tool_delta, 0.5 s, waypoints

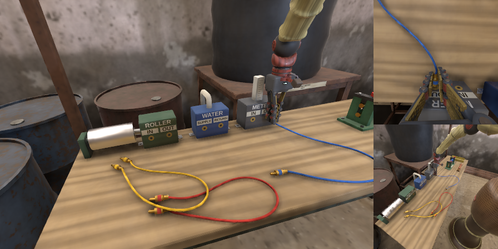R 331 362 688, 0 100 0, -96 0 -29, 11. Base. Camera 1260, -3 47 88, 100 7 0

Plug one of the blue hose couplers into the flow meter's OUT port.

R486499494499496499489 B500500500
